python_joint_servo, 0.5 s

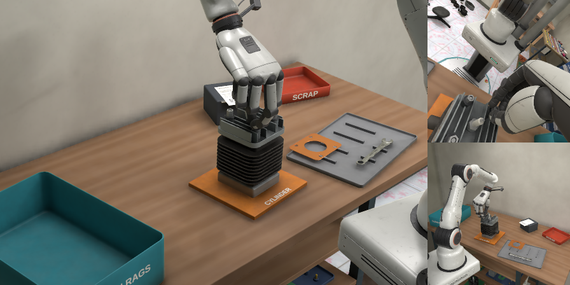R joints -25 26 88 -36 127 148, 464 202 206, 0 1 -100, -98 -18 -1, 2, tips 21 55 177, 34 79 178, 9 79 177, -14 57 90, -30 57 81. Torso joints 508. Base. Camera -661 964 904, 75 -44 -49, -49 -87 2
arm.servo_j([-0.429, 0.453, 1.534, -0.624, 2.215, 2.584])
arm.gripper.move(0.002)
arm.move_thumb(0.021, 0.055, 0.177)
arm.move_index(0.034, 0.079, 0.178)
arm.move_middle(0.009, 0.079, 0.177)
arm.move_ring(-0.014, 0.057, 0.090)
arm.move_little(-0.030, 0.057, 0.081)
torso.move(0.508)
base.move(0.000, 0.000, 0.000)

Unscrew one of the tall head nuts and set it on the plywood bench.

arm.servo_j([-0.661, 0.345, 1.690, -1.005, 2.046, 1.954])
arm.gripper.move(0.000)
arm.move_thumb(0.022, 0.067, 0.173)
arm.move_index(0.033, 0.074, 0.177)
arm.move_middle(0.009, 0.075, 0.176)
arm.move_ring(-0.015, 0.058, 0.083)
arm.move_little(-0.030, 0.058, 0.076)
